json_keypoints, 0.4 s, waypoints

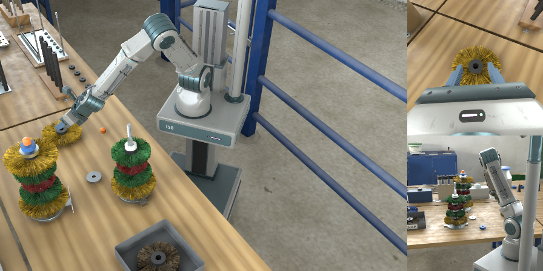R 393 -422 879, -8 -70 -71, -99 11 1, 59. Base. Camera 1478 436 1944, -73 -20 -65, -30 95 5
{"arm": {"points": [402.5, -337.8, 964.0, 431.8, -426.1, 878.6, 353.5, -417.3, 879.0]}, "base": [0.0, 0.0, 0.000]}

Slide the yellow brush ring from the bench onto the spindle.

{"arm": {"points": [399.6, -357.8, 929.6, 428.7, -446.1, 844.1, 350.4, -437.3, 844.6]}, "base": [-0.2, 0.0, 0.000]}
